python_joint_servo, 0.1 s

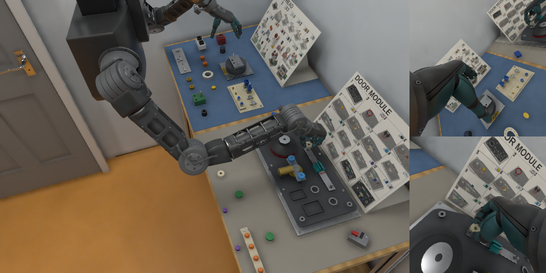R joints 31 23 -20 78 28 -65 4, 663 -264 83, -1 0 -100, 98 18 -1, 20, tips 15 27 125, 24 62 126, 6 61 125, -10 43 56. L joints 6 42 -2 142 41 -96 25, 417 252 254, 0 -1 -100, -98 20 0, 96, tips 15 12 123, 21 -106 124, 4 -106 125, -13 -107 122. Torso joints 465. Base. Camera 264 -1008 1097, 0 64 -77, 99 -10 -8
right.servo_j([0.545, 0.405, -0.355, 1.370, 0.490, -1.142, 0.068])
right.gripper.move(0.020)
right.move_thumb(0.015, 0.027, 0.125)
right.move_index(0.024, 0.062, 0.126)
right.move_middle(0.006, 0.061, 0.125)
right.move_ring(-0.010, 0.043, 0.056)
left.servo_j([0.099, 0.739, -0.029, 2.472, 0.711, -1.670, 0.439])
left.gripper.move(0.096)
left.move_thumb(0.015, 0.012, 0.123)
left.move_index(0.021, -0.106, 0.124)
left.move_middle(0.004, -0.106, 0.125)
left.move_ring(-0.013, -0.107, 0.122)
torso.move(0.465)
base.move(0.000, 0.000, 0.000)

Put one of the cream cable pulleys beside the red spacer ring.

right.servo_j([0.521, 0.409, -0.339, 1.377, 0.501, -1.106, 0.068])
right.gripper.move(0.005)
right.move_thumb(0.016, 0.038, 0.122)
right.move_index(0.023, 0.054, 0.123)
right.move_middle(0.006, 0.057, 0.124)
right.move_ring(-0.010, 0.042, 0.056)
